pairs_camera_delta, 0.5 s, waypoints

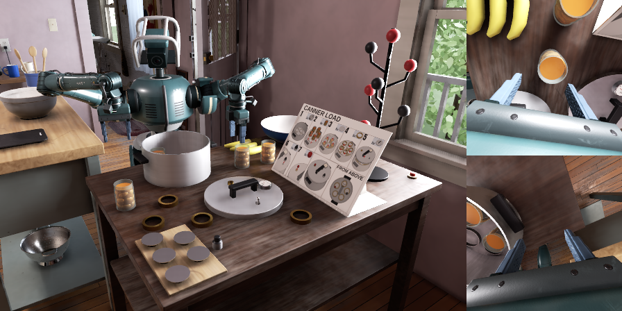R -433 -68 1353, 0 92 39, -94 13 -30, 72. L 16 -78 1491, 0 92 40, 45 36 -82, 80. Base. Camera 638, 0 -92 -39

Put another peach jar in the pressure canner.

R: position x=-86 y=+41 z=+22 rotation rx=+0.3 ry=+1.2 rz=+0.7 | L: position x=+22 y=+3 z=-8 rotation rx=+0.0 ry=-23.4 rz=-9.8 | base forward=+0 left=+0 turn_left=+0.0
